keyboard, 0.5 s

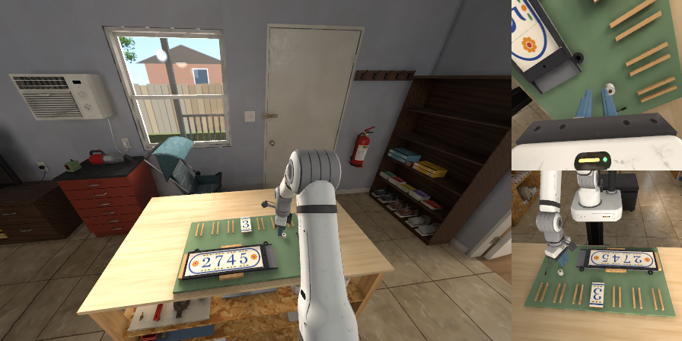R 122 667 590, 0 100 -2, 28 1 96, 17. Camera 749, 0 48 88, 100 0 0

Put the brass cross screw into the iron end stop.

> d20 f16 w19 q15
